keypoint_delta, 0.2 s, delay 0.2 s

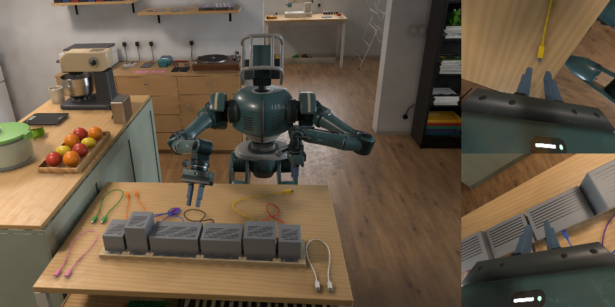R -167 837 1312, -18 80 -58, -94 2 33, 25. L 251 938 1666, 0 100 -1, -14 0 99, 25. Base. Camera 1020, -2 44 90, 100 4 0

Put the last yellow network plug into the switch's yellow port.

R500500500 L497525500499501500503501501 B500500500
